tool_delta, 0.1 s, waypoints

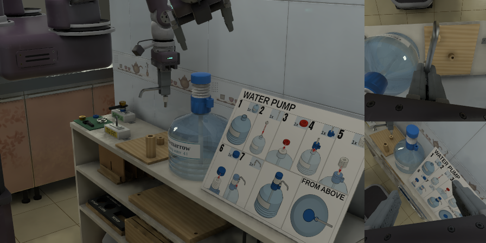R 48 131 1012, 22 73 64, 93 -36 8, 94. L -58 353 1398, -1 100 1, -40 -2 92, 8. Base. Camera 583, 0 31 95, 100 1 0

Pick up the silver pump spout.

R500500500500500500500 L503454479500501448493 B500500500
